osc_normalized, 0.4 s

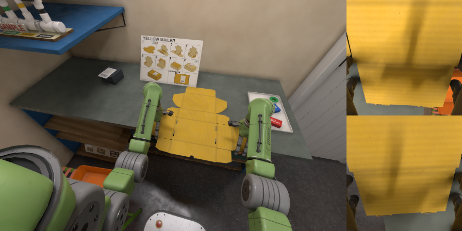R 571 -221 802, 5 1 -100, 100 3 5, 126, tips 18 -85 140, 18 85 140, -18 85 140, -18 -85 140. L 559 220 802, 4 0 -100, -100 -3 -4, 126, tips 18 85 139, 18 -85 140, -18 -85 140, -18 85 140. Base. Head 14 50. Camera 108 18 1465, 62 15 -77, 24 -97 0

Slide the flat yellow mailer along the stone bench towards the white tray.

[0.001, -0.034, 0.001, 0.000, 0.000, 0.000, -0.99, 0.000, 0.000, 0.000, 0.000, 0.000, 0.000, 0.000, 0.000, 0.000, 0.000, 0.000, 0.000, 0.005, -0.031, 0.000, 0.000, 0.000, 0.000, -1.00, -0.001, -0.029, 0.019, 0.000, 0.064, 0.027, 0.000, 0.063, 0.026, 0.000, -0.080, 0.037, 0.000, 0.000, 0.000, 0.000, 0.000]
